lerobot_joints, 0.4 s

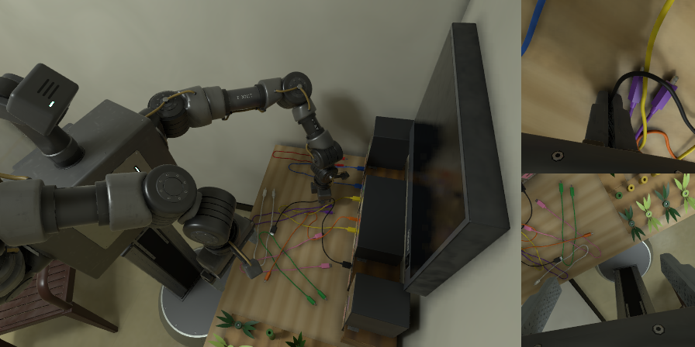R joints 147 -11 -131 96 -28 49 -155, 456 35 467, 0 0 -100, 0 -100 0, 110. L joints 75 58 -121 85 -45 -4 -28, 433 504 16, 0 0 -100, 57 -82 0, 3. Torso joints 856. Base. Camera 692 -75 1084, -42 43 -80, 82 55 -13
{"right_j1.pos": 146.6, "right_j2.pos": -11.2, "right_j3.pos": -131.3, "right_j4.pos": 96.4, "right_j5.pos": -28.1, "right_j6.pos": 49.5, "right_j7.pos": -155.0, "right_grip.pos": 100, "left_j1.pos": 74.7, "left_j2.pos": 58.1, "left_j3.pos": -121.2, "left_j4.pos": 84.6, "left_j5.pos": -45.5, "left_j6.pos": -4.3, "left_j7.pos": -28.1, "left_grip.pos": 2, "t1.pos": 855.6, "forward.pos": 0.0, "left.pos": 0.0, "turn_left.pos": 0.0}

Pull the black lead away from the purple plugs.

{"right_j1.pos": 146.5, "right_j2.pos": -11.3, "right_j3.pos": -131.4, "right_j4.pos": 96.3, "right_j5.pos": -28.1, "right_j6.pos": 49.5, "right_j7.pos": -155.0, "right_grip.pos": 100, "left_j1.pos": 81.2, "left_j2.pos": 64.2, "left_j3.pos": -120.8, "left_j4.pos": 94.0, "left_j5.pos": -51.5, "left_j6.pos": -6.4, "left_j7.pos": -31.8, "left_grip.pos": 0, "t1.pos": 855.6, "forward.pos": 0.0, "left.pos": 0.0, "turn_left.pos": 0.0}
